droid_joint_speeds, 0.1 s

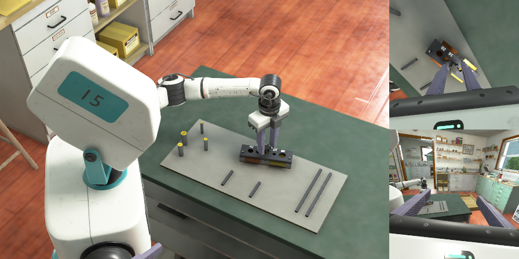R joints -4 52 112 142 -41 94 23, 191 -297 466, 84 54 -7, 53 -84 -8, 128. L joints 70 42 -62 69 -109 97 136, 565 346 73, 0 1 -100, 91 41 1, 39. Torso joints 347. Base. Camera 161 -837 1363, 10 71 -70, 98 -19 -5

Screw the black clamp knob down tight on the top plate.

[0.00, 0.00, 0.00, 0.00, 0.00, 0.00, 0.00, 0.00, 0.00, 0.00, 0.00, 0.00, 0.00, 0.00, 0.03, 0.87, 0.000, 0.000, 0.000, 0.00]
